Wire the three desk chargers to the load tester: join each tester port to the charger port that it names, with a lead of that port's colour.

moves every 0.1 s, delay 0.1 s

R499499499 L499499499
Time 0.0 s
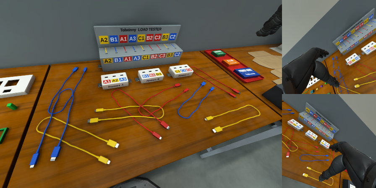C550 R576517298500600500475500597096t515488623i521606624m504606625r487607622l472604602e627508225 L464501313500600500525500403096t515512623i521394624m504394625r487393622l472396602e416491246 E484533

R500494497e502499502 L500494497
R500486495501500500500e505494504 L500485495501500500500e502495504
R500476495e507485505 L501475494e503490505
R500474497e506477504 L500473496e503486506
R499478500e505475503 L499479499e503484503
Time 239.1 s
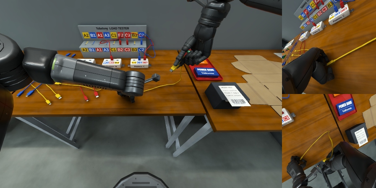C550 R537558334435569469563573529000t514537624i516555626m506545563r490542556l478542551e599515278 L487608334500600500545500411009t517471607i518435608m506457574r490460566l478461560e426532296 E500536

Li500505500
Li500505500
Lt500499500i500505500
Lt500498500i500505500
Lt500497500i500505500
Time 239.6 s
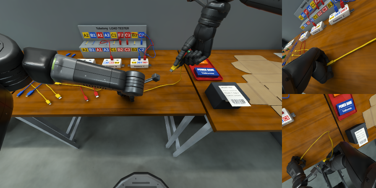C550 R537558334435569469563573529000t514537624i516555626m506545563r490542556l478542551e599515278 L487608334500600500545500411002t517466607i518442608m506457574r490460566l478461560e426532296 E500536

L500500499t500497500i500505500
Lt500499499i500502499l501500499
Lt501495496i501505496m500500497r500500497l501500498
Lt502491494i502508494l501500497
Lm500500497r500500497
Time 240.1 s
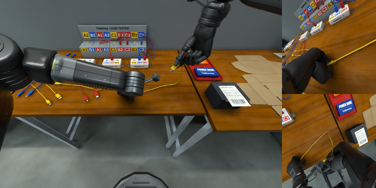C550 R537558334435569469563573529000t514537624i516555626m506545563r490542556l478542551e599515278 L487608334500600500545500411000t517465606i519445607m506457573r490460565l479460559e426532296 E500536

L500495499t501490495i502509495m500500497r500500497l501500497
L500490499m500500497r500500497
L500483499m500500497l500500498
R499498499500499500500 L499477499500500499500m500500497r500499497l500500498
R497495499502497498500 L499467498501500498500
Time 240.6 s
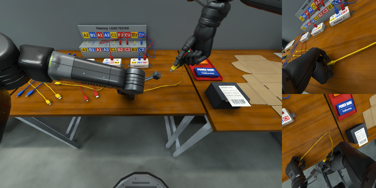C550 R537558334435569469563573529000t514537624i516555626m506545563r490542556l478542551e599515278 L487605334500600500545500411000t518464606i520445607m507457568r490460561l479460555e426530295 E500536

R494492499505493495500 L498458498502500496500m500500497r500499497l500499498e488480490
R491489498509490492500 L497451496505500491500e479479486
R490488498511488491500 L495449495507501486500e468482481
R489485498512487490500 L495448494509501482500t501491496m500499498r500499498l500499498e462488479
R488486498512486490500 L494452494509501481500e464493479
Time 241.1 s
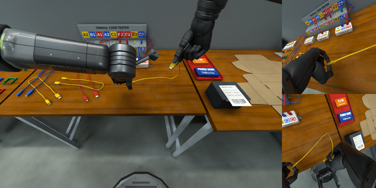C550 R534554334446578469564562545000t514537624i516555626m506545563r490542556l478542551e596511277 L487583333513599507545500411000t518464606i520445607m507457565r490459558l478459553e418521289 E500536

R488486498512486490500 L495453495509501481500e466496479
R489487498512486490500 L495453495509501481500m500499499r500498499e466498478
R490487498511487489500 L496454494509501481500e469501479
R490487498511487489500 L496455494509501481500e471502479
R490487498512487490500 L496456494509501482500
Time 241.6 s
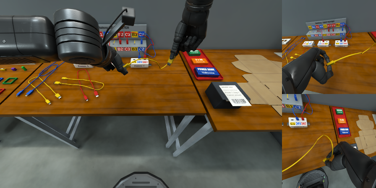C550 R530548334468591475560540569000t514537624i516555626m506545563r490542556l478542551e591504276 L486561331543588521544500410000t518464606i520445607m507455563r490457556l478459551e401519279 E500536

R490487497512486490500 L496458495509501483500
R490487497512486490500 L497464495508501485500
R490487497511486490500 L498472497506500488500
R490487497511487491500 L500484498503500493500
R491488497511488491500
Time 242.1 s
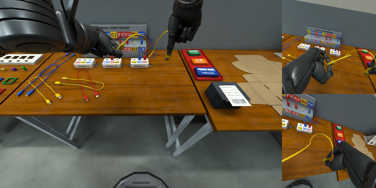C550 R526543333489599488547516587000t514537624i516555626m506545563r490542556l478542551e587499274 L485544330563571530543500410000t518464606i520445607m507455563r490457556l478459551e391521271 E500536

R492490498510489492500e494490493 L501498499
R494492498508491494500
R497494498505494496500
hold
R501499499500500500500
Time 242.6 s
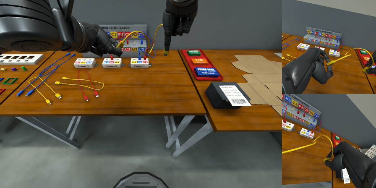C550 R523539333500600500534500594000t514537624i516555626m506545563r490542556l478542551e585495271 L485543330564571530543500410000t518464606i520445607m507455563r490457556l478459551e390521271 E500536

hold
hold
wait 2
L502499498
hold
hold
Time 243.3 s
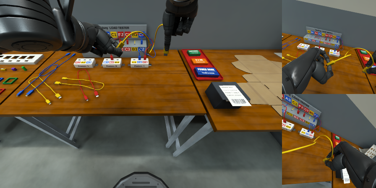C550 R523540333500600500534500594000t514537624i516555626m506545563r490542556l478542551e585495271 L486543330564571530543500410000t518464606i520445607m507455563r490457556l478459551e390521271 E500536

hold
R501499499 B501500500
B506503500
Lt502491496i500510494 B517509500
B529516500
B540522500
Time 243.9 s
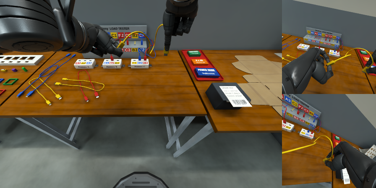C550 R523539334499600500534500594000t514537624i516555626m506545563r490542556l478542551e584496273 L485543330564571531543501410000t518464606i519445608m507455563r490457556l478459551e390521273 E500536

B549527500
B555530500
B558531500
B556530500
B554529500
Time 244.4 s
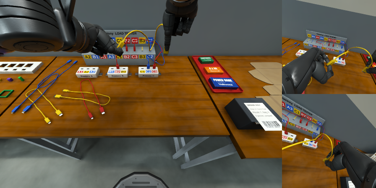C550 R524540334500600499534501594000t514537624i516555626m506545563r490542556l478542551e585495271 L486543330564571530543500410000t519464606i519445607m507455563r490457556l478459551e391521271 E500536

B548526500
B540522500
B529516500
B517509500
hold
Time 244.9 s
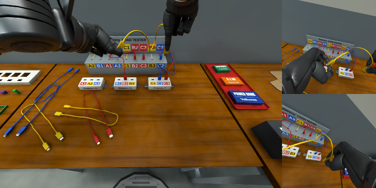C550 R524540333500600499534501594000t514537624i516555626m506545563r490542556l478542551e586495269 L486543329564571530543500410000t519464606i519445607m507455563r490457556l478459551e391521270 E500536

hold
hold
hold
hold
hold
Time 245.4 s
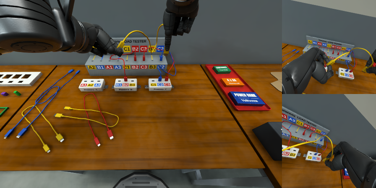C550 R523539333500600500534500594000t514537624i516555626m506545563r490542556l478542551e584495271 L486543330564571530543500410000t519464606i519445607m507455563r490457556l478459551e390521272 E500536

hold
hold
hold
hold
hold
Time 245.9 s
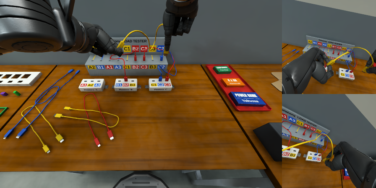C550 R523540333500600500534500594000t514537624i516555626m506545563r490542556l478542551e585495271 L486543330564571530543500410000t519464606i519445607m507455563r490457556l478459551e391521271 E500536

R492505504500498500500 L493502500500501500500
R483512510501495501500 L485505500500502500500
R472521517501492501500 L475509500500504500500
R465525521502490501500 L469511501500505500500
R461529524502489501500e474515522 L464512501500506500500
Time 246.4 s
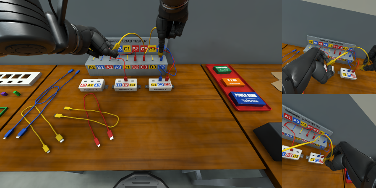C550 R518544337499600500529500596000t514537624i516555626m506545563r490542556l478542551e581498275 L481545330565571528540500408000t519464606i519445607m507455563r490457556l478459551e386525268 E500536

R460530524502488502500 L462513501500506500500
R461531524502489502500 L461514501500506500500
R463533524502489502500 L461515502500506500500e478521468
R467538522502490502500 L461514502500506500500e481518468
R473543518502492502500 L462514502500506500500
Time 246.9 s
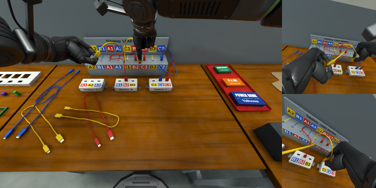C550 R499559349497600502511498599000t514537624i516555626m506545563r490542556l478542551e569506285 L463552331567571522531500405000t519464606i519445607m507455563r490457556l478459551e374536254 E500536

R483547511502495501500e485524515 L465512501500505500500t500491496
R492545504e492520511 L470510501501504500500
R499537500e498515507 L477508500501504501500
R501526499e499513506 L484506500500503501500
R502514500e499507503 L491503500
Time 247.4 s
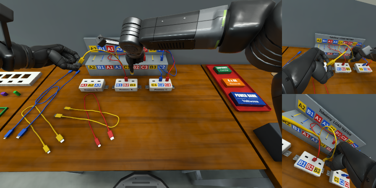C550 R491580354496600503503497600000t514537624i516555626m506545563r490542556l478542551e563517292 L447558332569571517523500403000t519464606i519445607m507455563r490457556l478459551e368543242 E500536

L496500500
R501500499
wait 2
L501499499
R501499499
R501502499
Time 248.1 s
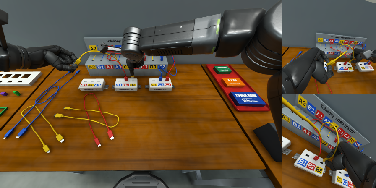C550 R491584355496600504503496600000t514537624i516555626m506545563r490542556l478542551e563518293 L444559332569571515522500402000t519464606i519445607m507455563r490457556l478459551e367544241 E500536

R502507498
R502510498500500499500
R502509499
R501507499500501499500
R501506499
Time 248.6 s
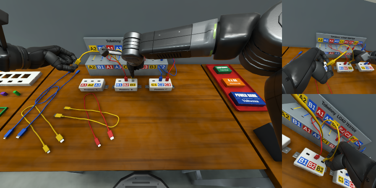C550 R492587354497600504503496600000t514537624i516555626m506545563r490542556l478542551e562520293 L444559332569571515522500402000t519464606i519445607m507455563r490457556l478459551e367544241 E500536

R500506499
R500505499
R501504499 Lt499492496
hold
R501503499
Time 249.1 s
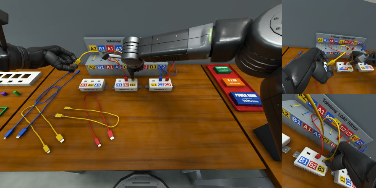C550 R491590355497600504504496600000t514537624i516555626m506545563r490542556l478542551e562521294 L444559332569571515522500402000t518464606i519445607m507455563r490457556l478459551e367544241 E500536

hold
hold
Rt502516495i503482493r500501500
R501503498500501500500t504524490i505473488m500500501
Rt504529487i506469484
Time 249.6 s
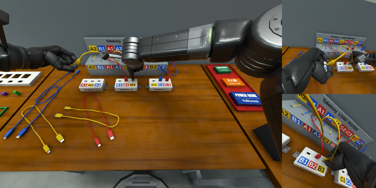C550 R491590355497600504504496600000t514537624i516555626m506545563r490542556l478542551e562521294 L444559332569571515522500402000t518464606i519445607m507455563r490457556l478459551e367544241 E500536

Rt505529487m500501500
Ri506469484m500500499
R501504498
R501506498
R501508498499501500500
R501510498499502500500
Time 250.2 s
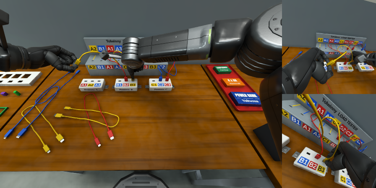C550 R491590355497600505505496600000t514537624i516554626m506545563r490543556l478542551e562521294 L444559332569571515522500402000t518464606i519445607m507455563r490457556l478459551e367544241 E500536

R501512498
R501515498
R502516498e495504502
R501513498e497503501
hold
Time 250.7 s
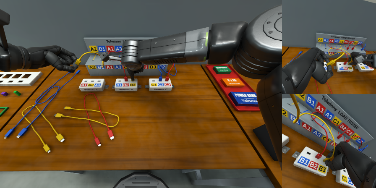C550 R491592355496600505507495600000t514537624i516554626m506545563r490543556l478542551e561522295 L444559333569571515522500402000t518464606i519445607m507455563r490457556l478459551e367544242 E500536

hold
hold
hold
hold
hold
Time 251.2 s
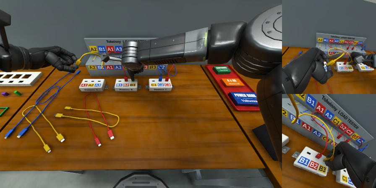C550 R491592355496600505507495600000t514537624i516554626m506545563r490543556l478542551e560522295 L444560333569571515522500402000t518464606i519445607m507455563r490457556l478459551e367544242 E500536

R501508498t505527488i506471485r500500499l500500499
R501504498t504523491i505475489
R501500499t503520492i504478490
R501496499t503518493i504480491
Rt503517494i503481492
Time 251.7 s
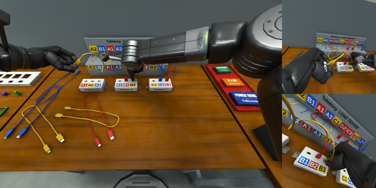C550 R491592355497600504507496600000t514537624i516555626m506545563r490543556l478542551e561522295 L444560333569571515522500402000t518464606i519445607m507455563r490457556l478459551e367544241 E500536

R501496498t503517494i503482493
Rt503516495i501483494
Ri495485494
Rt502515495
hold
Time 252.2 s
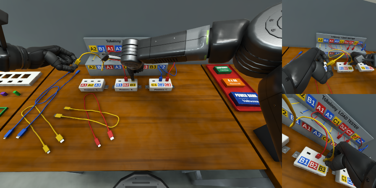C550 R491591354497600504507497600000t514536624i519555627m506545563r490543556l478542551e561521294 L444559332569571515522500402000t518464606i519445607m507455563r490457556l478459551e367544241 E500536

R502499498t504513496i503486495m500500501r500500501l500500501
R502500499500501500500t503504498i501497498m500499505r500499502l501499503
Rt503495500i500507499m500499509r500498505l501498507
Rt502493500i498510499m500500508r500498509l501498505
Rt502492500i498510499m500500503r500499507
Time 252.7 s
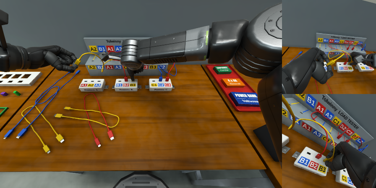C550 R491592354497600504508496600000t514535624i517556626m506544568r490542558l478540554e561522294 L444559332569571516522500402000t518464606i519445607m507455563r490457556l478459551e367544241 E500536

R501500499t501495500i499506500m500500502l500500502
R501495499t500499500i499502500m500500502r500500502 L506500499
R501487499l500500502 L514500499500499500500
R501476499i500499500m500500502 L523501499
R501468499i500499500e499486494 L529501499500498500500
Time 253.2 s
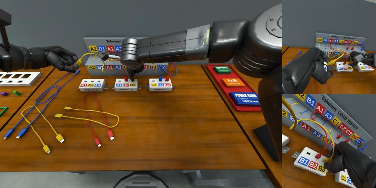C550 R492590354497600504508497600011t515529624i515566625m507544573r490540566l478539558e561521294 L446560332569571516522500403000t518464606i519445607m507455563r490457556l478459551e368544242 E500536

R502459499l501500501e501483492 L532501500500497500500
R502450499500499501500e503480490 L536501500501497500500
R510448497499497504500e518482489 L538502500501497500500
R522456495498494509500 L540503499500497500500
R533472493497491514500 L540503499500496500500
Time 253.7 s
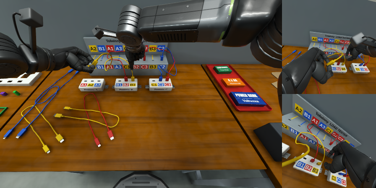C550 R492570354495600503506497600010t515529624i515565625m507544574r490540566l479539559e564512290 L461561332568571519526500403000t518464606i519445607m507455563r490457556l478459551e372540252 E500536

R539488492496489517500 L541502500500496500500i502510493e521490533
R540499491496488518500 L540502500500497500500e523489532
R540503492496488518500 L539502500500497500500e525490532
R539503492496488518500 L539502499500497500500e528490532
R539503492496488518500 L539502499501497500500e532490532
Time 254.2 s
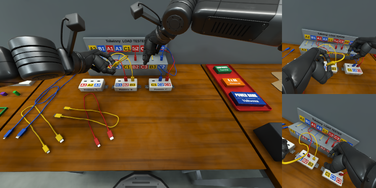C550 R508564350470595495489502599010t515529624i515565625m507544574r490540566l479539559e592519284 L479562333567571522532500405000t517464606i522446607m507455563r490457556l478459551e382535268 E500536

R540504491496488518500 L540502500501497500500
R539504492495488518500 L539502500500496500500
R538504491495488518500 L539502500500496500500
R536504491496488518500 L538503500500497500500
R523501488497489515500e518526487 L534502500500497499500t502493497e535495521
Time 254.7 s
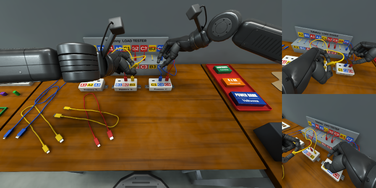C550 R525565346446582480469503595010t515529624i515565625m507544574r490540566l479539559e613536276 L498564333565571526537500407000t517464606i522446607m507455563r490457556l478459551e398531282 E500536

R503496484497491511500 L530502499e533495517
R486492483498495507500 L524500499501498500500e527495513
R479492485499498503500 L519501499501498500500e524498511
R482494490 L513500500
R489496495 L508500499
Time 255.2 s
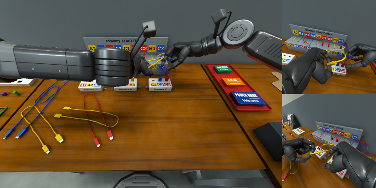C550 R527564339435570471458500591010t515529624i515565625m507544574r490540566l479539559e618543272 L512565333565571529541501409000t517464606i522446607m507455563r490457556l478459551e412529290 E500536

hold
Lt503492497
L499499499
hold
hold
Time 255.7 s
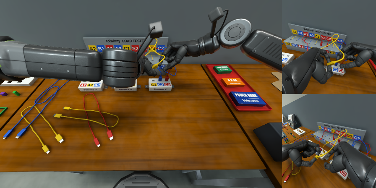C550 R524563338435570470458500591010t515529624i515565625m507544574r490540566l479539559e617542272 L514565333565570530541501409000t518464606i522446607m507455563r490457556l478459551e415529291 E500536

hold
hold
R498499499 L498499499
R497499499
L498499499
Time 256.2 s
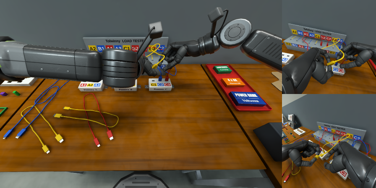C550 R524563338435570470458500591010t515529624i515565625m507544574r490540566l479539559e617542272 L514565333565570530541501409000t518464606i522446607m507455563r490457556l478459551e415529291 E500536

hold
hold
hold
hold
hold
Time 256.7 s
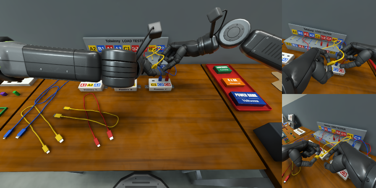C550 R524563338436570470458500591010t515529624i515565625m507544574r490540566l479539559e617542273 L513565333565570529541500409000t518464606i522446607m507455563r490457556l478459551e414529291 E500536

R497496495501504499500t500501500i500499500
R495494492501508498500t501506499i501494499m500500499r500500499l500500499
R492491488501512497500t500502500i500499500m499500500r500500499l500499500
R491490487502514497500t500505499i501495499m500500499l500500499 Lt503492497i499510493
R489490488502513497500t499498501i499502501m500500501r500500501l500500501
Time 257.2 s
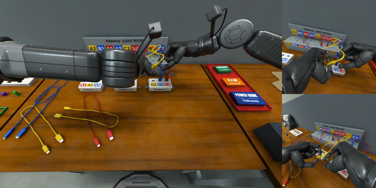C550 R522562336435572477466500594005t516532624i516562625m506544574r490540565l479539559e618539270 L513565333565570529541500409000t518464606i522446607m507455563r490457556l478459551e414529291 E500536

R489492490501510498500r500500501
R488493493500506498500 Lt502491496i501509494
R489495495t500499500
R492496497
R496498498i500499499
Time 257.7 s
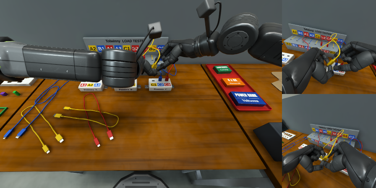C550 R517559333435575487480500598008t515531625i515564626m506544575r490540566l478539560e618532269 L513565333565570530541501409000t520465606i519446607m507455563r490457556l478459551e414529291 E500536

hold
hold
Rt501500500
Ri500499500
Ri500498500
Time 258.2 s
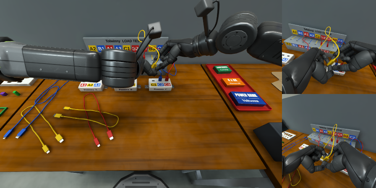C550 R517558333435575487480500598008t514531624i515564625m506544575r490540566l478539560e617532269 L513565333565570530541501409000t520465606i519446607m507455563r490457556l478459551e414529291 E500536

hold
Rt502499500
Lt500492497i502508495
R498499500499498500500 Lt500493497
R497499501496495499500e495500506 Li501507496
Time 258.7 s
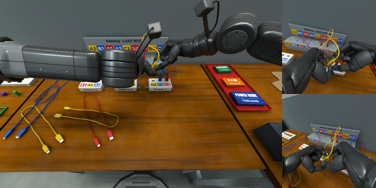C550 R517558333435575487480500598008t515531624i515563626m506544575r490540566l478539560e617532269 L513565333565570530541501409000t520465606i520446607m507455563r490457556l478459551e414529291 E500536

R497499503493491498500 Lt500494498i499508495
R496498504491489498500 Li499507495
R496499504491489498500 Li501506496
R497498502493491499500t499500500
R498498500496494499500i500501500 Lt500495498
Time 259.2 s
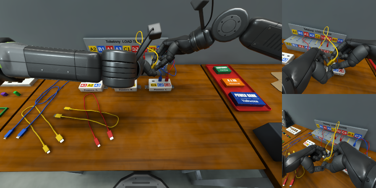C550 R516559334439574471468511594008t516530624i515562625m506544575r490540566l478539560e613533275 L513566334565570530541500409000t519465607i519446607m507455563r490457556l478459551e414529291 E500536

R499498499
hold
Rt500501500i500499500
Rt500505500i501496500
hold
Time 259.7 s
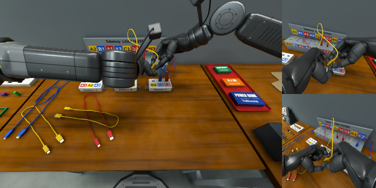C550 R515558334441573465463514592008t515530624i515562625m506544575r490540566l478539560e611534277 L513566333565570530541500409000t519465607i519445607m507455563r490457556l478459551e415529291 E500536

Rt499505500i500495500
Rt500504500i500496500
Rt500504500i500495500
Rt500501500i500498500
Rt500506498i501493498m500500499r500500499l500500499
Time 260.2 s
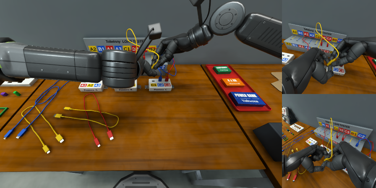C550 R515558334441573465463514592000t515536625i516557626m506544575r490540566l478539560e611534277 L513566333565570530541500409000t519465607i519446607m507455563r490457556l478459551e415529291 E500536

Rt501512496i502488496m500500497r500500497l501500497
Rt501514495i502486495
Rm500500497r500500497l501501497 Li501505497
Rm500500497r500500497l501500497 Lt500498499i500502499
Rm500500497r500500497 Lt500501500i500499500
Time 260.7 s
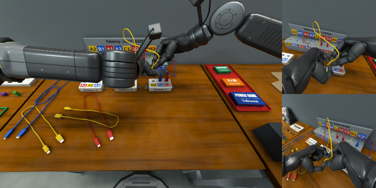C550 R515558334441573465463514592000t515537624i516556626m506544572r490540563l479539557e611534277 L513566333565570530541501409000t519465607i519446607m507455563r490457556l478459551e415529291 E500536

Rm500500497r500500497l500500498 Lt500501500
Lt500502500i500498500
Rm500500497r500501497l500500498 Lt500502500i500498500
Lt500505501i499496500
Rm500500497r500501498l500501498 Lt499509501i499489500m500501505r500502504l500501504
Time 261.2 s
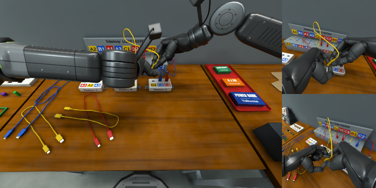C550 R515558334441573465463514592000t515537624i516556626m506544568r490540559l479540554e611534277 L513566333565570530541501409003t519468607i519443607m507455563r490457556l478459551e415529291 E500536

Lt498507500m500501506l500501503
Rm500500497r499501499 Lt498503499i499493500m500500506r500502507l501502506
Lm500500506r500500504l501500503
Rm500501498r500501499l500501499 L495496497m500500505r500500502l500500503
L490493495m500501504r500500502l500500502
